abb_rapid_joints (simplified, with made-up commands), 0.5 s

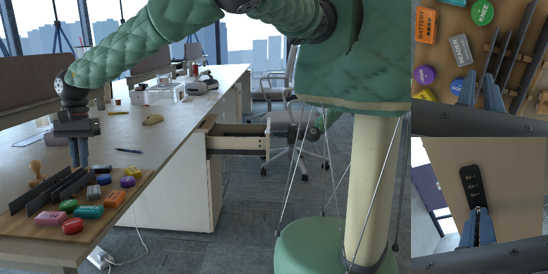R joints 3 63 -71 115 -102 -49 48, 450 -250 605, 87 49 0, 0 0 -100, 4. L joints 63 108 -87 96 87 -70 -67, 379 933 842, -9 13 -99, 85 53 -1, 14. Torso joints 635. Base. Camera -412 1295 1140, 64 -71 -29, -75 -66 -5
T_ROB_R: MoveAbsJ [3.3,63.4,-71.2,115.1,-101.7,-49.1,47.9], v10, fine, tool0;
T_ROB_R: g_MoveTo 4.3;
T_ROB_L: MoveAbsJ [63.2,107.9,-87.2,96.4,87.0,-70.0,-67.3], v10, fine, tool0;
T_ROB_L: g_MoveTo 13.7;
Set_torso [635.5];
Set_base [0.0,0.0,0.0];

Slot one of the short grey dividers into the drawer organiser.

T_ROB_R: MoveAbsJ [3.2,63.3,-71.2,114.8,-101.8,-49.3,48.1], v10, fine, tool0;
T_ROB_R: g_MoveTo 0.1;
T_ROB_L: MoveAbsJ [65.0,107.0,-89.2,92.4,86.5,-69.2,-72.8], v80, fine, tool0;
Set_torso [637.6];
